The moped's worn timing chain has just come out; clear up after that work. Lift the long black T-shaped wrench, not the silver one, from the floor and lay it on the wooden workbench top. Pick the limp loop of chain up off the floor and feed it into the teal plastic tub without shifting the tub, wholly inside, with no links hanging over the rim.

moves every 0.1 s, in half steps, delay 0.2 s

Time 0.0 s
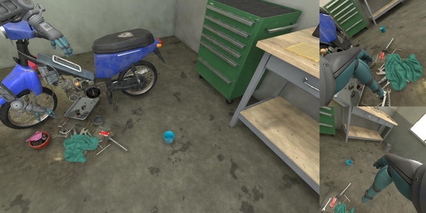C545 R369595444496600509592507461096t515488623i521606624m504606625r487607622e333544359 L256756464511599494406509466096t515512623i521394624m504394625r487393622e200626466

hold
Lm500502500
Li498500500m500519499r500511501
Li496500500m500544485r500542494
Li495500500m502554462r502563467
Lm502540457r503550448
Li498500500m502517470r502522457
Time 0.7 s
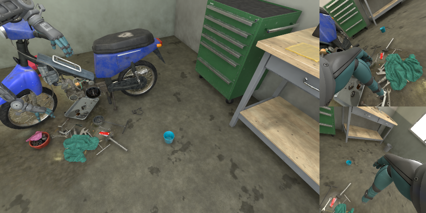C545 R369595444496600509592507461096t515488623i521606624m504606625r487607622e333544359 L256756464511599494406509466080t515512623i517394624m504440608r488439612e200626466

Lr501503477
Lm500501494
Lm500500495r500499496
B500500497
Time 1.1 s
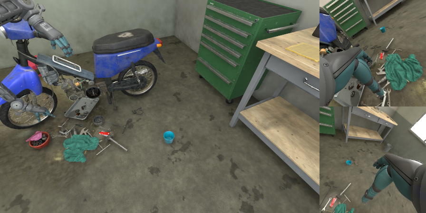C545 R369595444496600509592507461096t515488623i521606624m504606625r487607622e333544359 L256756464511599494406509466072t515512623i515395624m506457578r490460567e200626466

B500500491
B501500481
B502500470
B502500460
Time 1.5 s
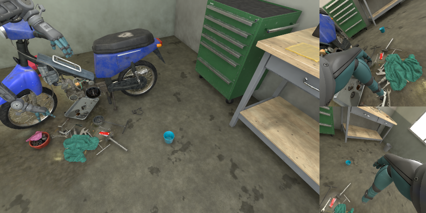C545 R370595441497600509591507459096t515488623i521606624m504606625r487607622e332544357 L258756463511599494406509468072t515512623i515394624m506457574r490460566e202626467

B502500451
B502500443
B503501435
B504501428
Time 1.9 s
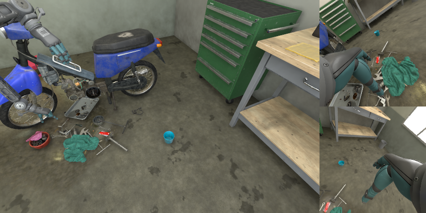C545 R376595421498600509585507448096t515488623i521606624m504606625r487607622e327544343 L267756458510599493402509480072t515512623i515394624m506457574r490460566e213626469

B504501422
B504501418
B504501415
B504501413
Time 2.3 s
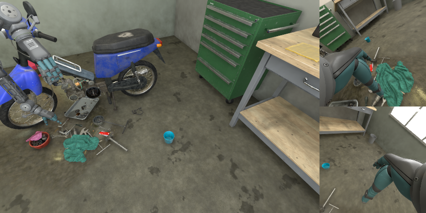C545 R379594388500600510572507431096t515488623i521606624m504606625r487607622e315544322 L281756447509599491400509501072t515512623i515394624m506457574r490460566e230626469

B504502412
B504503412
B504503413
B504502416
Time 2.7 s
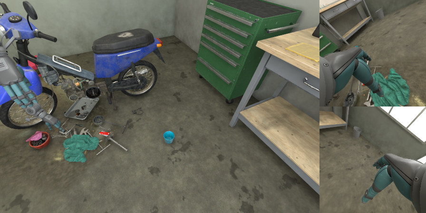C545 R374595351502600509553507416096t515488623i521606624m504606625r487607622e296544302 L293756431506599489404509525072t515512623i515394624m506457574r490460566e249626466

B503502420
B503503426
B502503432
B502502439
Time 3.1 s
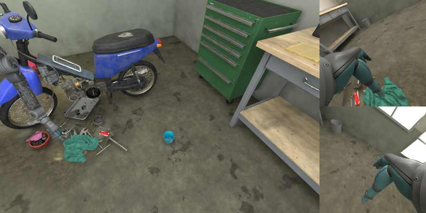C545 R362594318504600509533507406096t515488623i521606624m504606625r487607622e274544289 L301756415504599488412509546072t515512623i515394624m506457574r490460566e265626458

B502502446
B501502455
B501501465
B501500475
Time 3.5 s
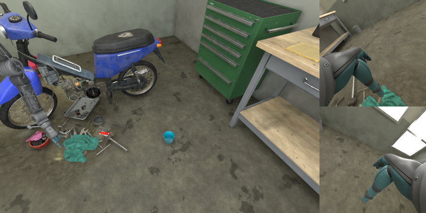C545 R349594298505600508518507402096t515488623i521606624m504606625r487607622e258544283 L304756403502599487420509560072t515512623i515394624m506457574r490460566e275626452

B500501486
hold
hold
hold
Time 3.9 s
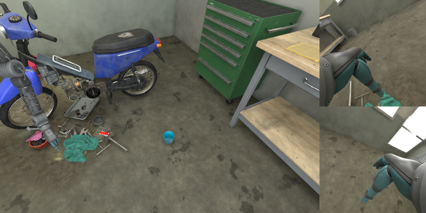C545 R344594293506600508513507401096t515488623i521606624m504606625r487607622e253544282 L304756400501599487423509563072t515512623i515394624m506457574r490460566e278626450

hold
hold
hold
hold
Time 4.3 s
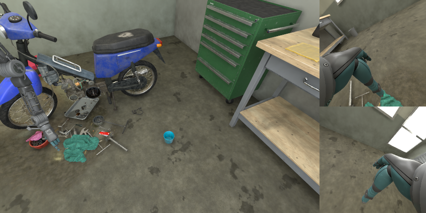C545 R345595293506600507513507401096t515488623i521606624m504606625r487607622e253544282 L304756400501599487423509563072t515512623i515394624m506457574r490460566e278626450

hold
hold
hold
L498492500t500497501i500503501
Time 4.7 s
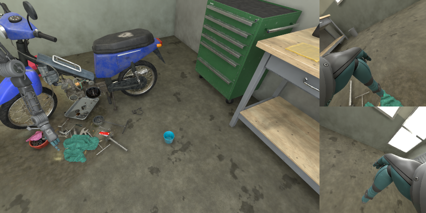C545 R345595293506600507513507401096t515488623i521606624m504606625r487607622e253544282 L304756400501599487423509563072t515512623i515394624m506457574r490460566e278626450

L500482500t500488501i500511501
L500484502i500511501
Lt500489500i500513496
Lt500491495i500513488
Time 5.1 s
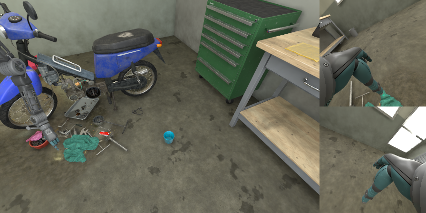C545 R345595293506600508513507401096t515488623i521606624m504606625r487607622e253544282 L304754401501599487423509563057t515502625i515405625m506457574r490460566e277626455

Lt500489489i501514483
Lt501488483i501511487
Lt501490487i501510494
Lt501488493i501509499 B502503500
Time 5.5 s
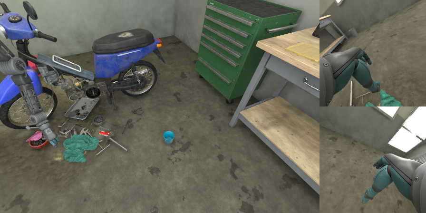C545 R345595293506600507513507401096t515488623i521606624m504606625r487607622e253544282 L304754400501599487423509563033t516488614i516423609m506457574r490460566e277626455

Lt500490498i500505500 B506509499
Lt499499499i500503499 B510517497
Lt500496498i501508497m500500498r500500498 B514524495
Lt500500499i500501500m500500501r500500501 B517531494
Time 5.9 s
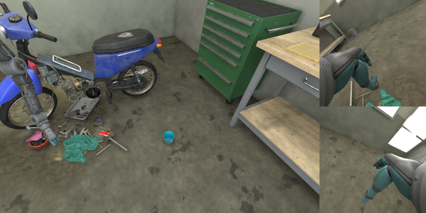C545 R347595294506600507513507401096t515488623i521606624m504606625r487607622e256544283 L306754401501599487423509564018t516477607i517431607m506457574r490460566e280626456

Lt501497500m500500501r500500501 B521538494
B525545493
L506498502 B528551492
B530556491
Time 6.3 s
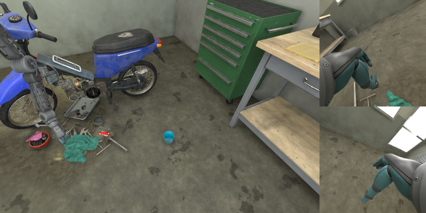C545 R360595299506600507511507401096t515488623i521606624m504606625r487607622e269544289 L321754407500599487424509565016t517475606i517432607m506457574r490460566e296626462

B532560490
B533563489
B534566489
B534568489
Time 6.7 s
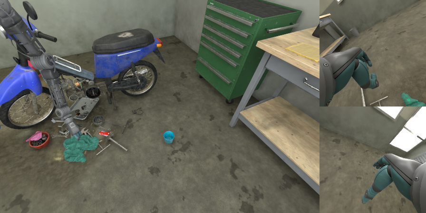C545 R382595307506600507508507401096t515488623i521606624m504606625r487607622e290544300 L346754416500599487426509567015t517474606i517432607m506457574r490460566e322626473

B534570489
B534570489
B533569489
B531567489
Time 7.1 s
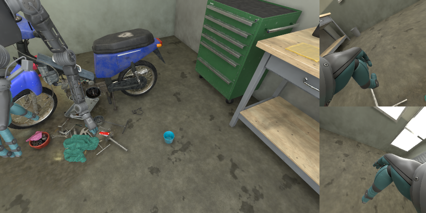C545 R406595317506600507505507400096t515488623i521606624m504606625r487607622e314544313 L374754427500599487428509569015t517474606i517432607m506457574r490460566e351626484

B529564489
B528561490
B525557491
B522552492
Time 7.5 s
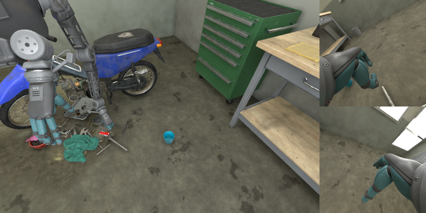C545 R429595326506600507502507400096t515488623i521606624m504606625r487607622e336544324 L400754437500599487430509571015t517474606i517432607m506457574r490460566e379626495

B519546493
B517539494
B514532495
B510525496
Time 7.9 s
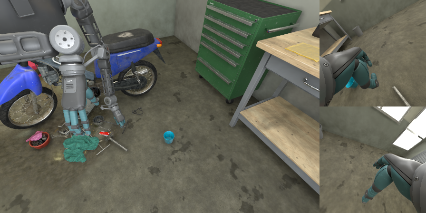C545 R445595333507600507500507400096t515488623i521606624m504606625r487607622e353544333 L419754445499599487432509573015t517474606i517432607m506457574r490460566e399626502

B506518497
B503509498
hold
hold
